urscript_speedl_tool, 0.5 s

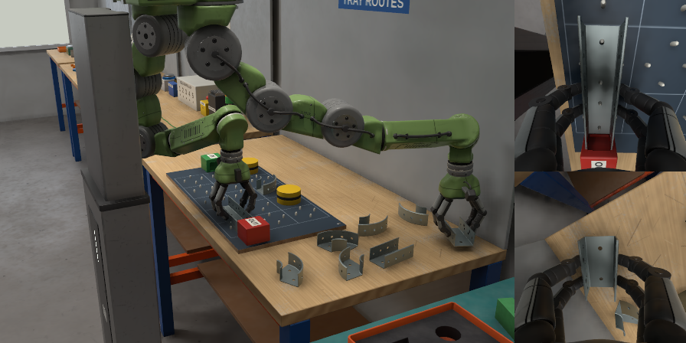R 496 611 1265, 7 100 2, -100 7 -1, 44, tips 18 -31 146, 18 29 146, -18 30 146, -18 -30 146. L -76 616 1402, 0 100 -1, 91 0 42, 44, tips 19 30 146, 18 -30 146, -18 -30 146, -18 30 146. Base. Camera 1475, -1 34 94, 100 2 0

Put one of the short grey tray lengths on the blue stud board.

speedl(in_tool([-0.001, -0.007, -0.097, 0.00, 0.00, 0.00]), a=5) # right
rq_move(196) # right
set_thumb([0.000, 0.000, 0.000]) # right
set_index([0.000, 0.000, 0.000]) # right
set_middle([0.000, 0.000, 0.000]) # right
set_ring([0.000, 0.000, 0.000]) # right
speedl(in_tool([0.000, 0.000, 0.000, 0.00, 0.00, 0.00]), a=5) # left
rq_move(197) # left
set_thumb([0.000, 0.000, 0.000]) # left
set_index([0.000, 0.000, 0.000]) # left
set_middle([0.000, 0.000, 0.000]) # left
set_ring([0.000, 0.000, 0.000]) # left
set_base([0.000, 0.000, 0.000])
